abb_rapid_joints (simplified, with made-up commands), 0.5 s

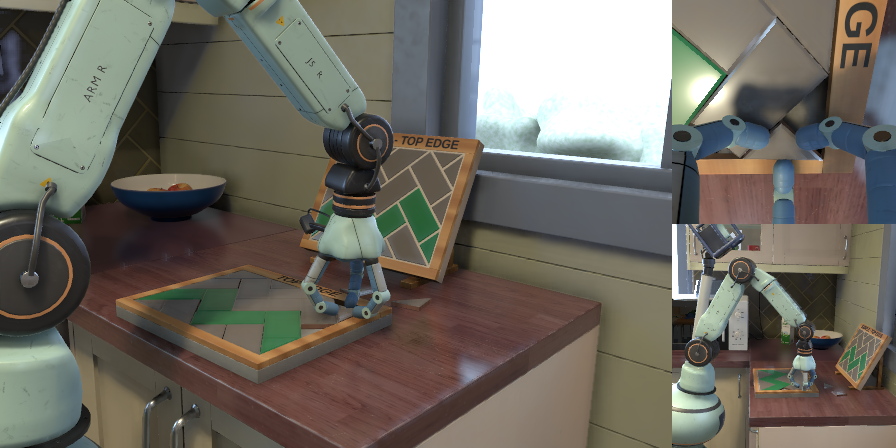R joints 12 12 117 7 43 14, 386 -69 29, -1 5 -100, 87 -50 -3, 25, tips 0 -22 133, 17 9 133, -18 10 132. Torso joints 232. Base. Camera -265 -651 359, 71 66 -22, 68 -73 1
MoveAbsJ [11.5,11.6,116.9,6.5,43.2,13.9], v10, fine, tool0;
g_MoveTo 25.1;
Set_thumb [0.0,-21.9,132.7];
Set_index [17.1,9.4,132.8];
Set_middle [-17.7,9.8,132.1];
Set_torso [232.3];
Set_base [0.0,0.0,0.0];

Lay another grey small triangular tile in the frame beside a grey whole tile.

MoveAbsJ [11.5,11.2,116.5,6.5,44.0,14.0], v10, fine, tool0;
g_MoveTo 29.8;
Set_thumb [0.0,-25.4,132.6];
Set_index [20.1,11.0,132.8];
Set_middle [-20.8,11.4,132.1];
Set_base [0.0,0.1,0.0];
